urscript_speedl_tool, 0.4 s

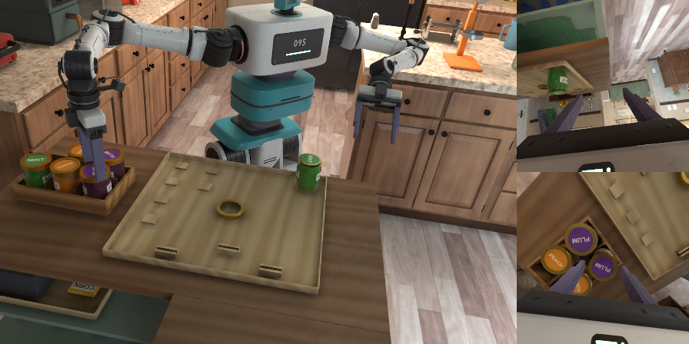R -359 619 936, 0 100 0, 56 0 -83, 85. L 382 587 1136, -17 47 -86, 98 0 -20, 95. Base. Camera 1636, 4 54 84, 100 -8 0

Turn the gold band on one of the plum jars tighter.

speedl(in_tool([-0.001, 0.000, 0.023, -0.01, -0.02, 0.00]), a=5) # right
rq_move(130) # right
speedl(in_tool([0.000, 0.000, 0.000, 0.00, 0.00, 0.00]), a=5) # left
rq_move(65) # left
set_base([0.000, 0.000, 0.000])
